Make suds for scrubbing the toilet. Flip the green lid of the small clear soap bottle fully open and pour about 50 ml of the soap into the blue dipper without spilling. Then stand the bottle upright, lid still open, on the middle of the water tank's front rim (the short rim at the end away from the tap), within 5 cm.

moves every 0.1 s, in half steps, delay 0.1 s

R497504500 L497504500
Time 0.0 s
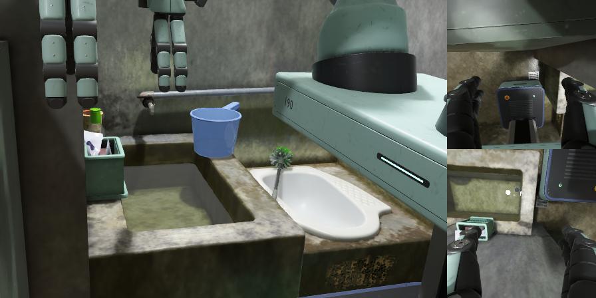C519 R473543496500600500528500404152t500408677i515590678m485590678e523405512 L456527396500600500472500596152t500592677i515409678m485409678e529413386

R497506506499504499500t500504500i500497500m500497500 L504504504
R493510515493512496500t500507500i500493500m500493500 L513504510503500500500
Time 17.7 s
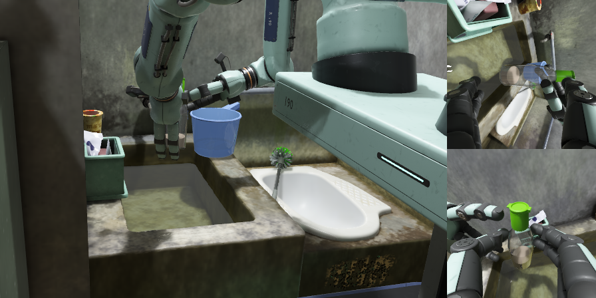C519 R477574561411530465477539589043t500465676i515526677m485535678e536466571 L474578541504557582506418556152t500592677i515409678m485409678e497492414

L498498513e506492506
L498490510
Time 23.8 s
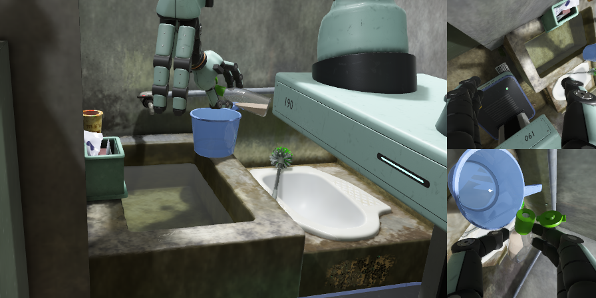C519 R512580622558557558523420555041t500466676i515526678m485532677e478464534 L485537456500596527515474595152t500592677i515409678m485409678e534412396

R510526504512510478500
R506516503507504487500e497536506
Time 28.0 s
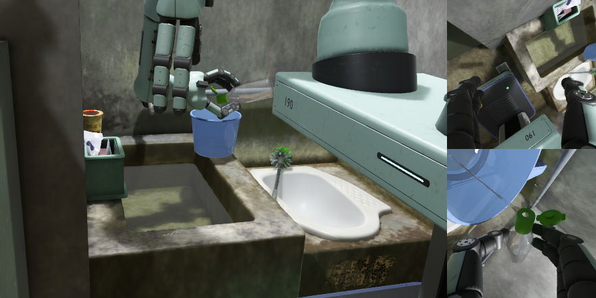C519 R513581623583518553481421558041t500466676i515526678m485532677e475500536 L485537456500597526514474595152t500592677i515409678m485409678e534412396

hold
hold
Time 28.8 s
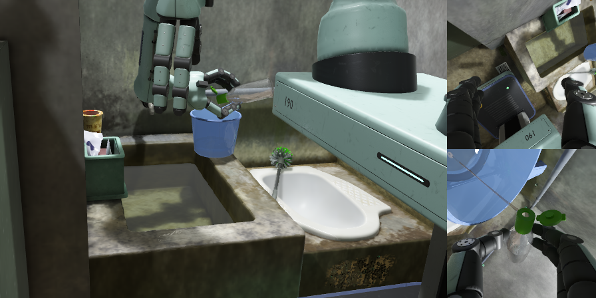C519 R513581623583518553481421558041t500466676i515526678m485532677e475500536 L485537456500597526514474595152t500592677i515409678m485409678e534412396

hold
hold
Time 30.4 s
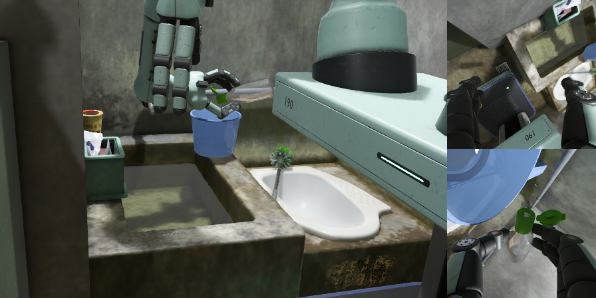C519 R513581623583518553481421558041t500466676i515526678m485532677e475500536 L485537456500597526514474595152t500592677i515409678m485409678e534412396

hold
hold
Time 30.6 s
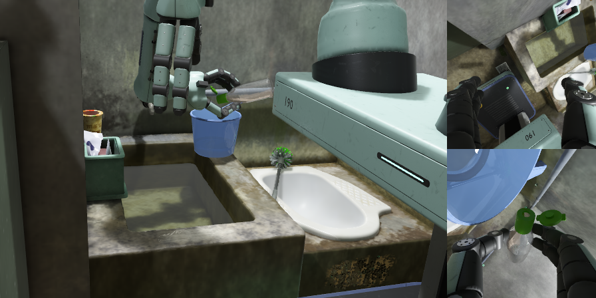C519 R513581623583518553481421558041t500466676i515526678m485532677e475500536 L485537456500597526514474595152t500592677i515409678m485409678e534412396

R497502500501500507500
R497502500504500516500
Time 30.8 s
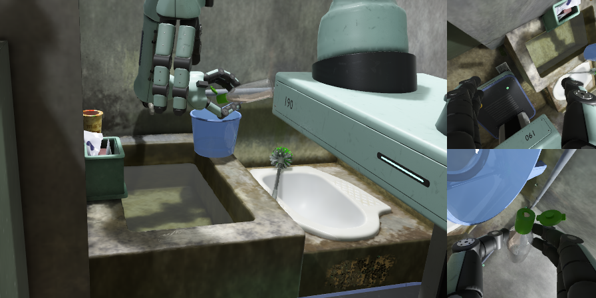C519 R513581623583518553481420558041t500466676i515526678m485532677e475500536 L485537456500597526514474595152t500592677i515409678m485409678e534412396

R500500500508500528500
R501500499512500538500
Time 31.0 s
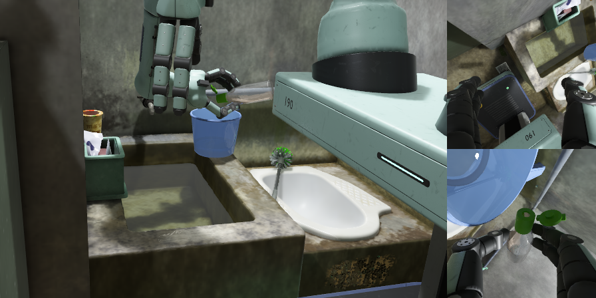C519 R513581623581523553487418556041t500466676i515526678m485532677e475497536 L485537456500597526514474595152t500592677i515409678m485409678e534412396

R502498493510498548500
R498498483506494552500
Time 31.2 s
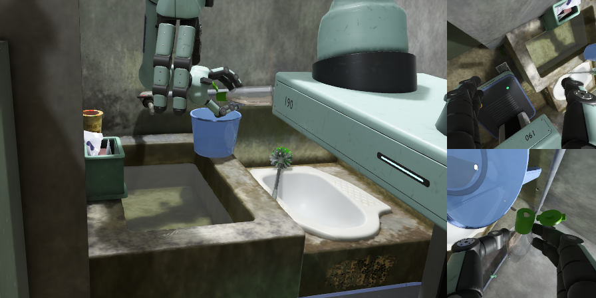C519 R513581623577533555500414552041t500466676i515526678m485532677e475490536 L485537456500597526514474595152t500592677i515409678m485409678e534412396

R488494464493484545500
R481494446482474534500e508384465
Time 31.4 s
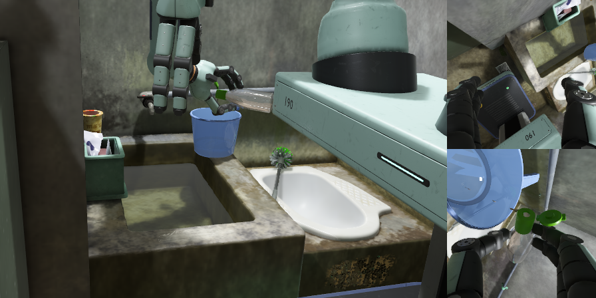C519 R512581621567546558515415551041t500466676i515526678m485532677e475478535 L485537456500597526514474595152t500592677i515409678m485409678e534412396

R477492436475466524500e511394462
R475492427470462515500e515404461
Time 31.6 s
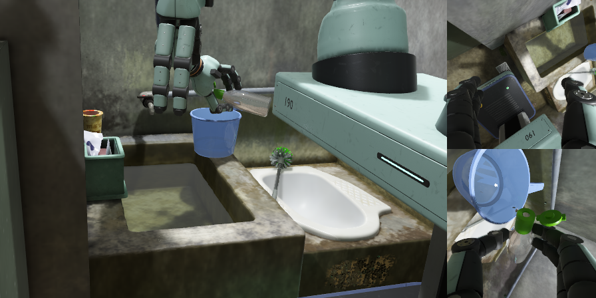C519 R510580615555557561517421559041t500466676i515526678m485532677e475467531 L485537456500597526514474596152t500592677i515409678m485409678e534412396

R473492426469462511500e519412465
R474494430469462508500
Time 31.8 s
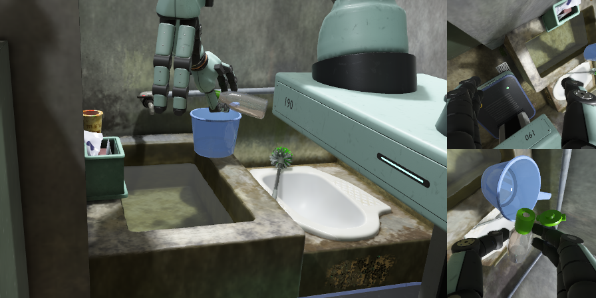C519 R507579607543566561512429569041t500466676i515526678m485532677e476457526 L485537456500597526514474596152t500592677i515409678m485409678e534412396

R476494434469464508500 L497502500
R476494434470464509500e566418514
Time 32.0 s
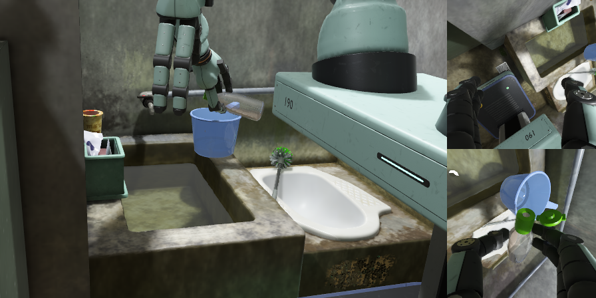C519 R504579600532574559503437578041t500466676i515526678m485532677e478449523 L485537456500597526514474595152t500592677i515409678m485409678e534412396

R472492430469460511500e582418527
R472492427467458509500e591422531
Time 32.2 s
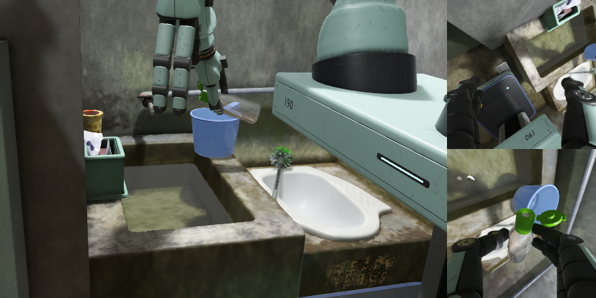C519 R501578592522581554494446584041t500466676i515526678m485532677e484441523 L485537456500597526514474595152t500592677i515409678m485409678e534412396

R472492424464456509500e597430534
R475496425463454511500e598442539
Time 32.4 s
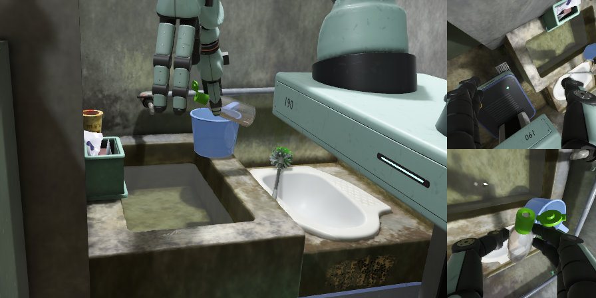C519 R498577584511588546482456588041t500466676i515526678m485532677e492433526 L485537456500597526515474595152t500592677i515409678m485409678e534412396

R476496426464456512500
R479500432466458511500
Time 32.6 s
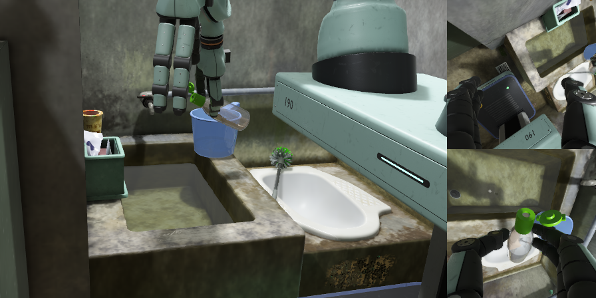C519 R496577575500594535469467589041t500466676i515526678m485532677e500428529 L485537456500596526514474595152t500592677i515409678m485409678e534412396

R483500439470462509500
R485502447474466508500
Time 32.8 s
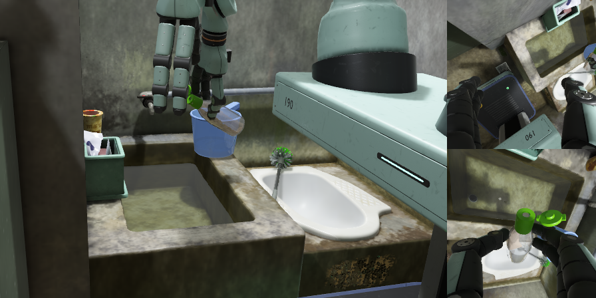C519 R494577567493597523457476587041t500466676i515526678m485532677e508425532 L485537456500596526514474595152t500592677i515409678m485409678e534412396

R485502450474468508500
R488504450474470508500
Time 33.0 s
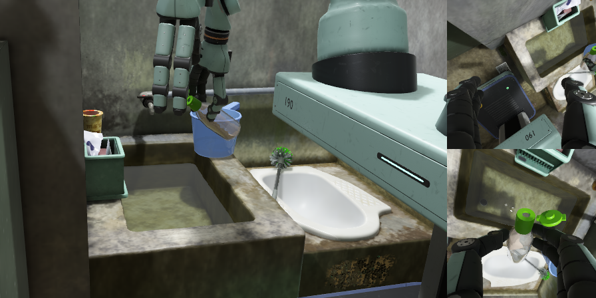C519 R492577561488598513447482583041t500466676i515526678m485532677e513423535 L485537456500596526514474595152t500592677i515409678m485409678e534412396

R491506450476470509500
R491506450476470509500
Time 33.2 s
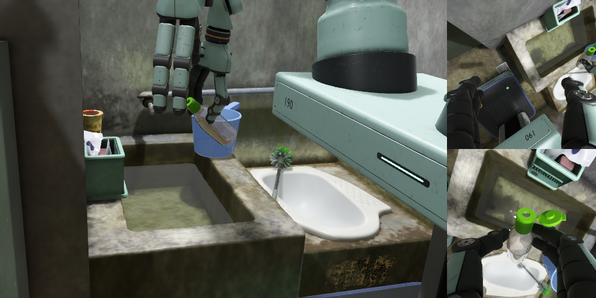C519 R492577555484599503438488578041t500466676i515526678m485532677e518423538 L485537456500596526514474595152t500592677i515409678m485409678e534412396

R490510440470464509500e543516536
R490514429466456511500
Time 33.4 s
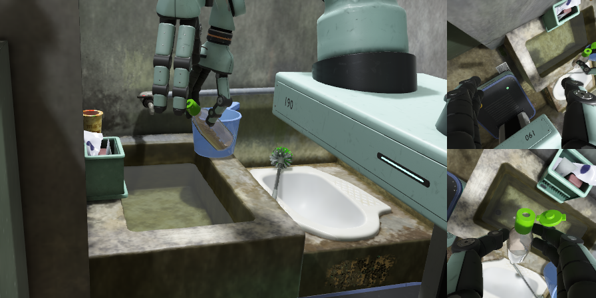C519 R491577548482598492430493571041t500466676i515526678m485532677e523424542 L485537456500596526515474595152t500592677i515409678m485409678e534412396

R493518421463454513500
R496520418462454512500
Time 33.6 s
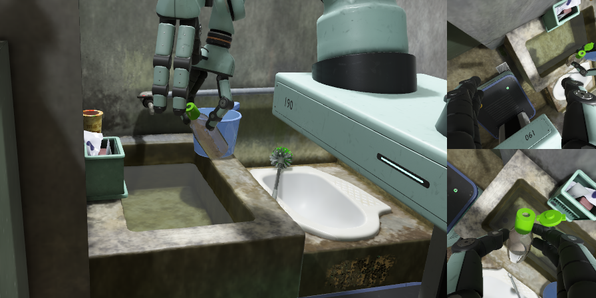C519 R490579540481595476419498558041t500466676i515526678m485532677e525427545 L485537456500596526514474595152t500592677i515409678m485409678e534412396

R497524416462452512500
R500526417462452512500
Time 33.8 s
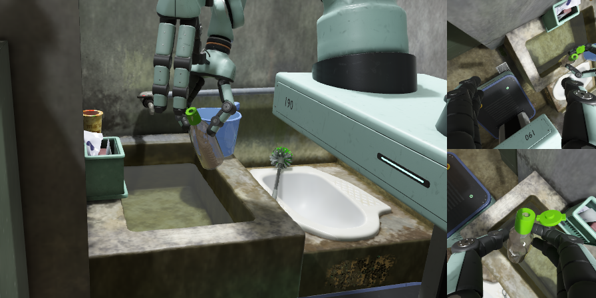C519 R491580530482590460410502544041t500466676i515526678m485532677e526432550 L485537456500596526515474595152t500592677i515409678m485409678e534412396

R503526417462454512500
R502526415463454511500
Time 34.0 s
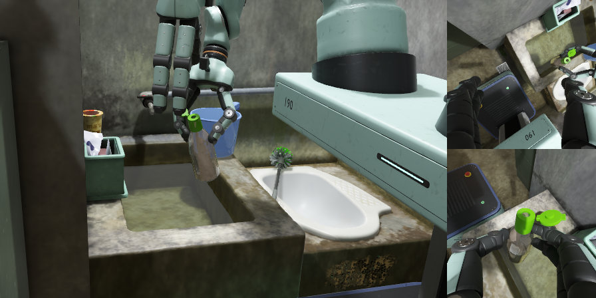C519 R491582520487583445404502527041t500466676i515526678m485532677e525439555 L485537456500596526514474595152t500592677i515409678m485409678e534412396

R502528412463452511500
R500528411463452511500
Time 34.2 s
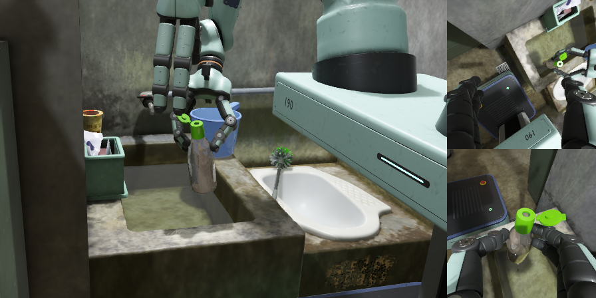C519 R492585511494574433400501509041t500466676i515526678m485532677e522447559 L485537456500596526514474595152t500592677i515409678m485409678e534412396

R500538422467460509500
R500548436474468508500
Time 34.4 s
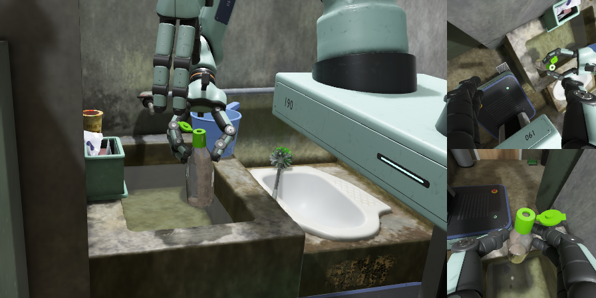C519 R492587501504564423400497492041t500466676i515526678m485532677e518457562 L485537456500596526514474595152t500592677i515409678m485409678e535412396

R501554460483480505500
R499552484
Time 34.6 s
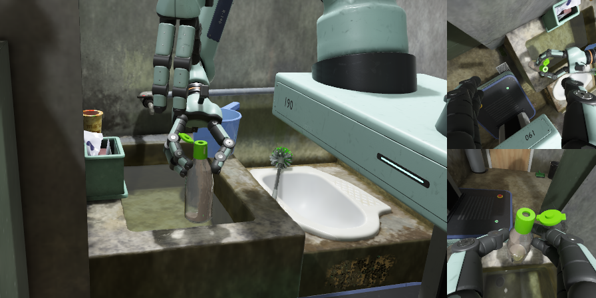C519 R492592495511558419402493482041t500466676i515526678m485532677e513468563 L485537456500596526514474595152t500592677i515409678m485409678e535412396

R499542499
R499526501
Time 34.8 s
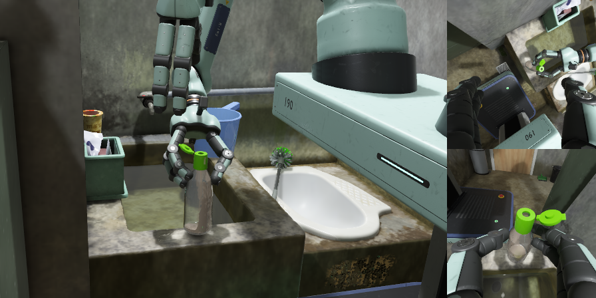C519 R492597494512556418402492481041t500466676i515526678m485532677e511475564 L485537456500596526514474595152t500592677i515409678m485409678e535412396

R499514501
R499510501
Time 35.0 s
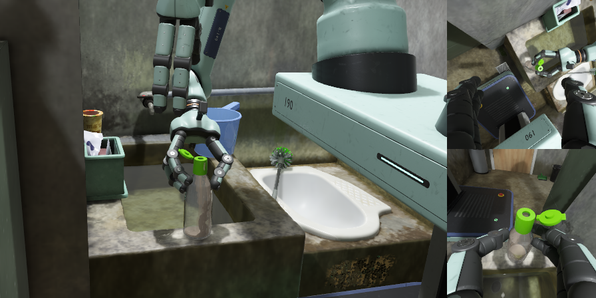C519 R492599494512556418402492481041t500466676i515526678m485532677e511478565 L485537456500596526514474595152t500592677i515409678m485409678e535412396

hold
hold
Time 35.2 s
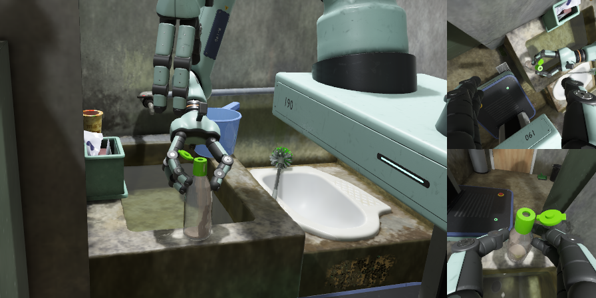C519 R492600494511556418402492481041t500466676i515526678m485532677e511479565 L485537456500596526514474595152t500592677i515409678m485409678e534412396

hold
hold
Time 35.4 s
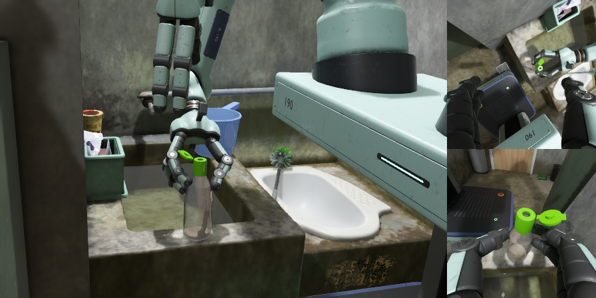C519 R492600494511556418402492481041t500466676i515526678m485532677e511479565 L485537456500596526514474595152t500592677i515409678m485409678e534412396

hold
hold
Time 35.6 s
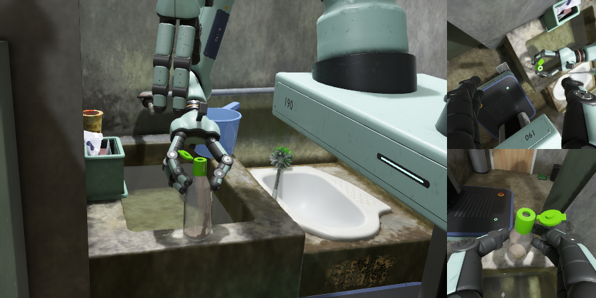C519 R492600494511556418402492481041t500466676i515526678m485532677e511479565 L485537456500596526514474595152t500592677i515409678m485409678e534412396

hold
hold
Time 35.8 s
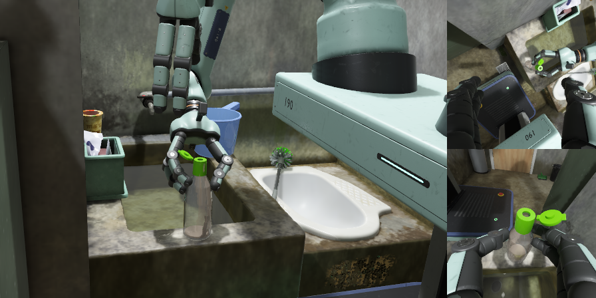C519 R492600494511556418402492481041t500466676i515526678m485532677e511479565 L485537456500596526514474595152t500592677i515409678m485409678e534412396

hold
hold
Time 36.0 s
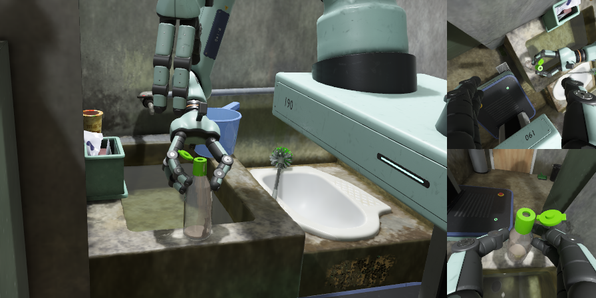C519 R492600494511556418402492481041t500466676i515526678m485532677e511479565 L485537456500596526514474595152t500592677i515409678m485409678e534412396

hold
hold
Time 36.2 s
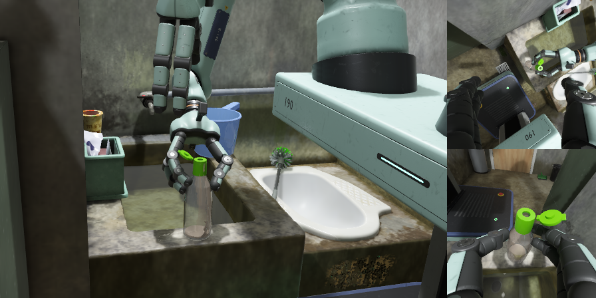C519 R492600494511556418402492481041t500466676i515526678m485532677e511479565 L485537456500596526514474595152t500592677i515409678m485409678e534412396

hold
hold
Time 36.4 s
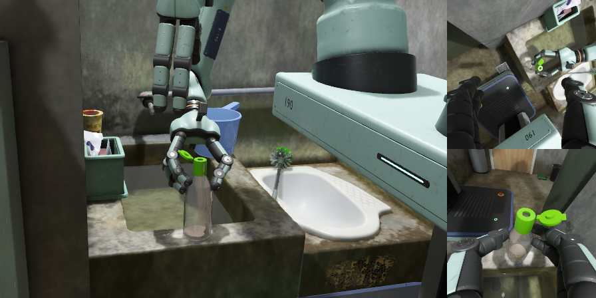C519 R492600494511556418402492481041t500466676i515526678m485532677e511479565 L485537456500596526514474595152t500592677i515409678m485409678e534412396

hold
hold
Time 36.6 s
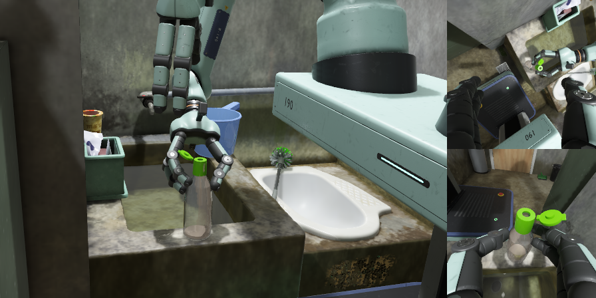C519 R492600494511556418402492481041t500466676i515526678m485532677e511479565 L485537456500596526514474595152t500592677i515409678m485409678e534412396

Rt500510498i500491498m500494499
Rt500501500i500499500m500499500
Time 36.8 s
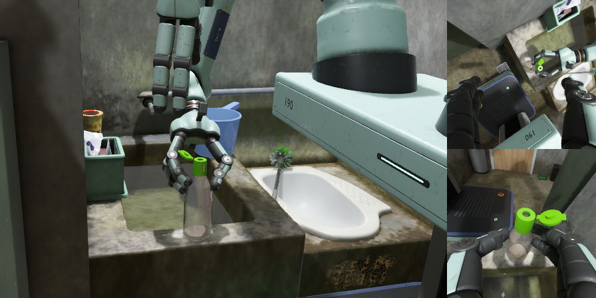C519 R492600494511556418402492481041t500466676i515526678m485532677e511479565 L485537456500596526514474595152t500592677i515409678m485409678e534412396

Rt500499500i500501500m500501500
hold
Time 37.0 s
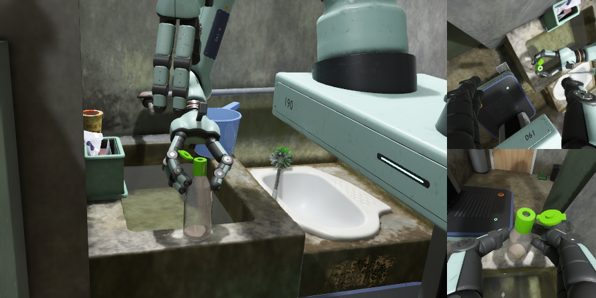C519 R492600494511556418402492481043t500465676i515527678m485533677e511479565 L485537456500596526514474595152t500592677i515409678m485409678e534412396

Rt500499500m500501500
Ri500501500m500501500
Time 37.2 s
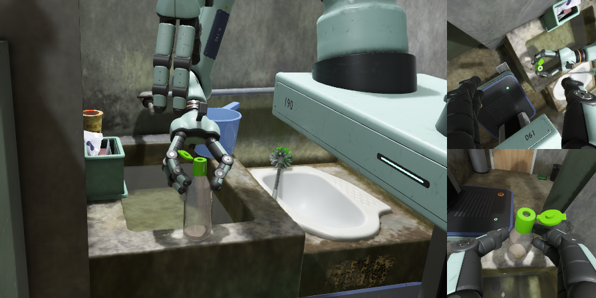C519 R492600495511556418402492481045t500464676i515528678m485534677e511479565 L485537456500596526514474595152t500592677i515409678m485409678e534412396

Rt500495500i500505500m500505500
Rt500490500i500513499m500510500
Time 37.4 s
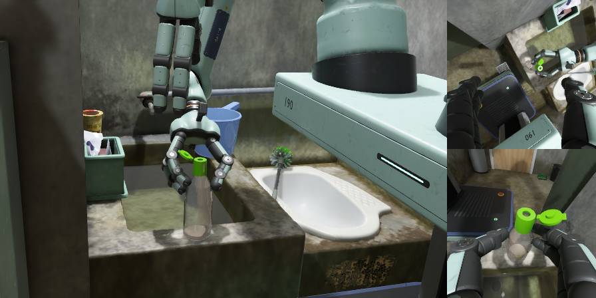C519 R492600495511557418402492481046t500463676i515529678m485534677e511479565 L485537456500596526514474595152t500592677i515409678m485409678e534412396

Rt500488500i500518499m500512500
Rt500493501i500513500m500508501
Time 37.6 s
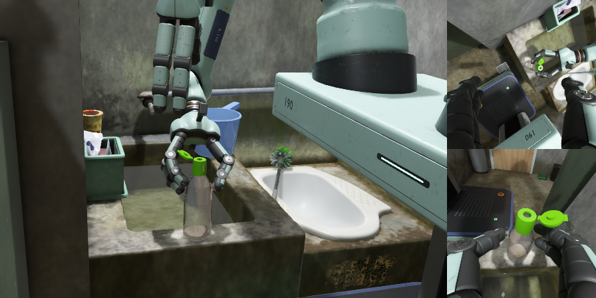C519 R492600494511557418402492481059t500457676i515536678m485540677e511479565 L485537456500597526514474595152t500592677i515409678m485409678e534412396

Ri500506500m500503501
Rt500501500
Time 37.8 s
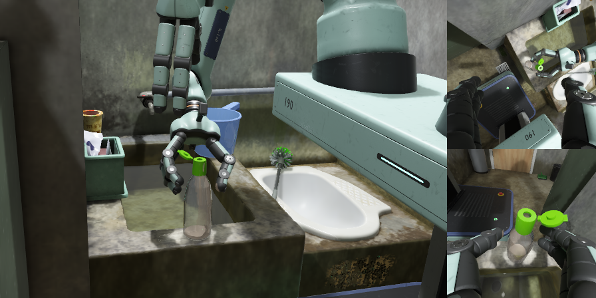C519 R492600494511557418402492481071t500452677i515545678m485546678e511479565 L485537456500596526514474595152t500592677i515409678m485409678e534412396

R499502504t500501500
R498502510
